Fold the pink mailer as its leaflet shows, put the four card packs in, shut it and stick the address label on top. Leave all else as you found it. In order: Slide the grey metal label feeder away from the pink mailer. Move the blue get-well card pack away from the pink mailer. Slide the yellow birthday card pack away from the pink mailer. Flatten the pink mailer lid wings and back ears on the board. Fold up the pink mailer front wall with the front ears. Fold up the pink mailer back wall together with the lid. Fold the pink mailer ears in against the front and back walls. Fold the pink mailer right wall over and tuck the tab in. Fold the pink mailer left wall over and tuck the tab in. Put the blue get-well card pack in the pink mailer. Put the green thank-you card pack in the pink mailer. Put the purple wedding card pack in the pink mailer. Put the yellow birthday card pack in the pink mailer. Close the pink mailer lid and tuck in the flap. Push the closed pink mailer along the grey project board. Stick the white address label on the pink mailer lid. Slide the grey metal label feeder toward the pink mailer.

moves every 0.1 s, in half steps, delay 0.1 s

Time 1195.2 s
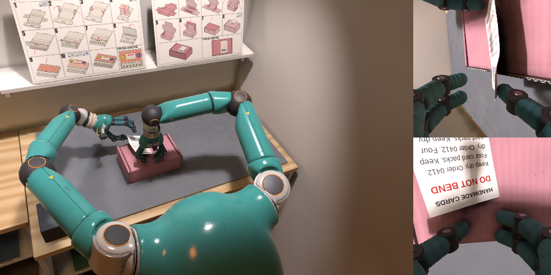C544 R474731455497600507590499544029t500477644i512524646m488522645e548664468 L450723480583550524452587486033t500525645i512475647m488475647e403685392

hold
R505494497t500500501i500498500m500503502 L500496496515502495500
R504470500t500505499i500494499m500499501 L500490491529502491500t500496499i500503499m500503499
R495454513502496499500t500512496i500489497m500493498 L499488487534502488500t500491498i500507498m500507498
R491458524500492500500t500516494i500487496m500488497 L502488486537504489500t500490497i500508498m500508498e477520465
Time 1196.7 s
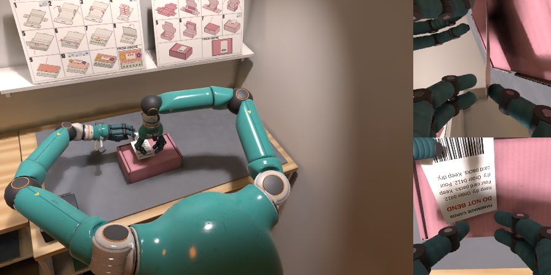C544 R474723458498600507588498548028t500477646i512522647m488521646e548661467 L453720475590526534464589528016t500518646i512484646m488484646e396695381

hold
hold
Lt500499500
hold
L502500499502500499500t500496499
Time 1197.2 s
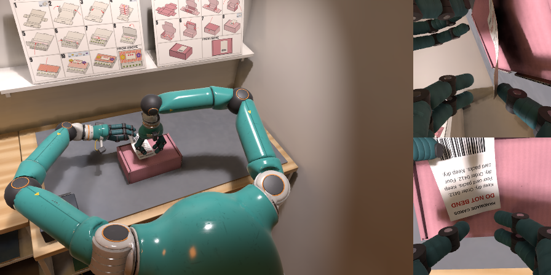C544 R474723458498600507588498548028t500477646i512522647m488521646e548661467 L453720475590526534464589528026t500525647i512482646m488482646e396695381

L508498494505506497500t500496499
L515498489510514493500t500496499
L517500485512516492500t500496499
L517504485512516492500
L516506488512514492500
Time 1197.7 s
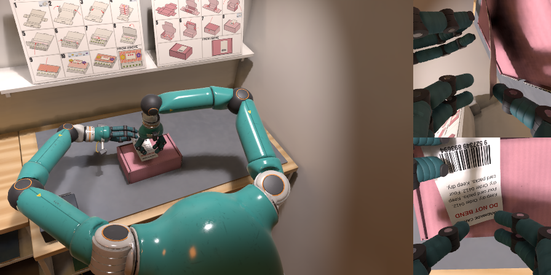C544 R474723458498600507588498548028t500477646i512522647m488521646e548661467 L456719472594519527471588537020t500520646i512482646m488482646e397698382

L515506491509512491500t500498499
L508504494505508496500
hold
L500500500
Lt500501500
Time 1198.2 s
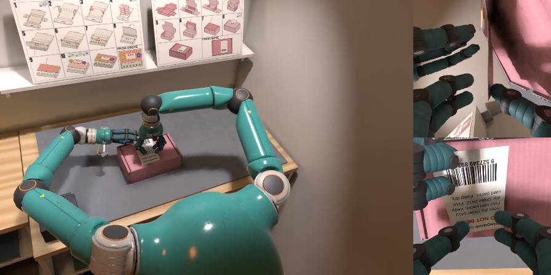C544 R474723458498600507588498548028t500477646i512522647m488521646e548661467 L458720470597514521478587544018t500518645i512482646m488482646e398702384

R500502500 L500502500503500501500
R497510499 L502506499514504507500
R496520497 L503510501525506515500t500501501
R496524497 L503510501528504518500
R497522499502498499500 L503508496530502517500
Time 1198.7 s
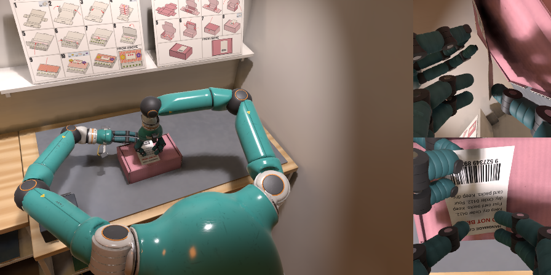C544 R473725458498600507588498548028t500477646i512522647m488521646e548662467 L458722470596518520473579555019t500519645i512482646m488482646e399702384

R498520501 L502510495531500519500
R498520501 L501508497527500516500
R500520500 L500504500518500509500
R500520500
R501520502 L500500500
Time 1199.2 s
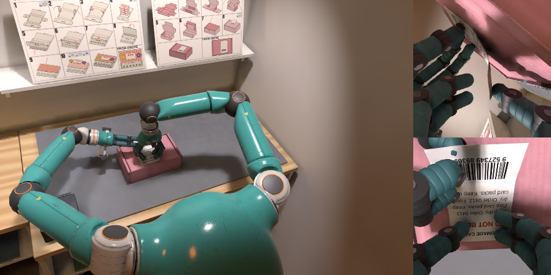C544 R473731458498600507588498548027t500477646i512522647m488521646e547665468 L459724470594525525465561571020t500519646i512482646m488482646e397701381

R501522502
R501524502 Lt500499499
R501524502499500498500m500500501
Rm500500502
Rt500498501
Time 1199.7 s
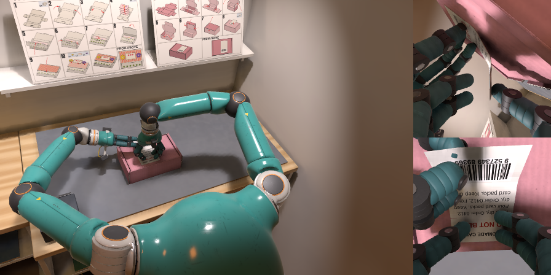C544 R473731458498600507588499548027t500478645i512522647m488522645e547665468 L459723470594525525465561571019t500519645i512482646m488482646e397701381

hold
hold
Rt500498501m500500503
hold
hold
Rt500498501 L496502502t500501500
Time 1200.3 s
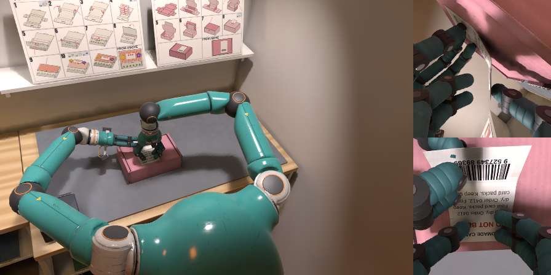C544 R473731458498600507588498548027t500477645i512522647m488521646e546665468 L459723470594525525465561571019t500519645i512482646m488482646e397702381

Rm500501503
hold
Rm500502503
Rt500498501
L497502504507500506500t500499501
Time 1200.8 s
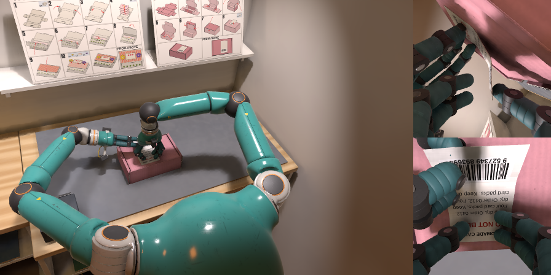C544 R473731458499600507588498548027t500477645i512522647m488521646e546665468 L459724470594525525465561571020t500520645i512482646m488482646e397702381

Rm500503503 L498504501520500510500
L498504501529500515500
L500504500530500517500t500499500
L498504501531500519500
Rm500504503 L498506501531500519500
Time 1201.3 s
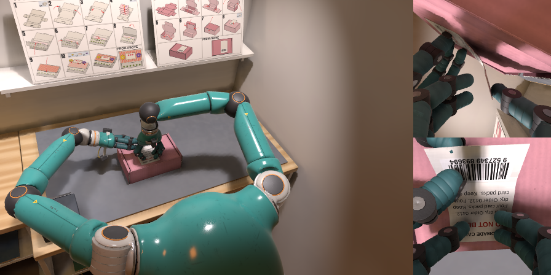C544 R473731458499600507588498548027t500477645i512522647m488521646e546665468 L459724470590530531459540582019t500519646i512482646m488482646e395701378

L498506501530500517500
L500506500530500517500t500500499
L499506503529500515500
Rm500505503 L495504504527500514500
L494504507519500511500
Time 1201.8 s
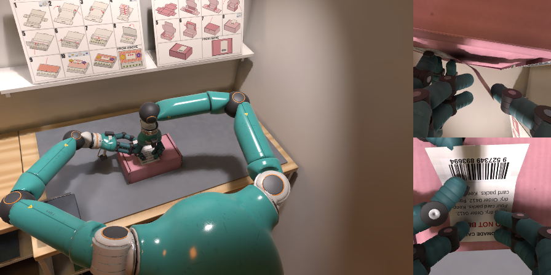C544 R473731458499600507588498548027t500477645i512522647m488521646e546665468 L459726470585534540455509589019t500519645i512482646m488482646e393702374

L492502511509500505500
L491502513505500502500
Rm500506503 L490500516t500502500
L489500514i500501501
Lt500504501
